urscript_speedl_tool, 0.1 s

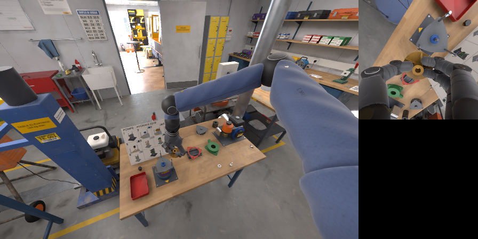R -34 649 454, 1 100 -1, -84 1 54, 18, tips 0 -23 160, 15 15 160, -15 20 161. Base. Camera 877, 0 64 77, 100 0 0

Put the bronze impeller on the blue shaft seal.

speedl(in_tool([0.172, 0.153, -0.019, 0.00, 0.00, 0.00]), a=5)
rq_move(250)
set_thumb([0.000, 0.000, 0.000])
set_index([0.000, 0.000, 0.000])
set_middle([0.000, 0.000, 0.000])
set_base([0.000, 0.000, 0.00])
